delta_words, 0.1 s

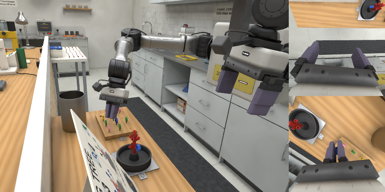R -110 347 671, -13 92 -38, -94 1 34, 8. L 203 147 384, -17 99 0, -24 -4 97, 94. Camera 1306, 1 37 93, 100 -4 0

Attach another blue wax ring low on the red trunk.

R right 11 up 2 near 57 tipaway 7 cw 17 tipright 4 close 3 L right 0
